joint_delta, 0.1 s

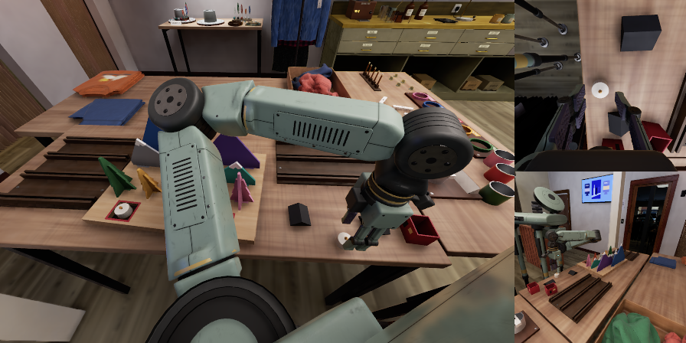R joints 0 110 67 133 60 93 -21, 318 -298 916, 0 1 -100, 90 -44 0, 50. Torso joints 579. Base. Camera 229 -31 1308, 63 -27 -73, -39 -92 0

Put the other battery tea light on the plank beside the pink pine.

R498497504505505495499500
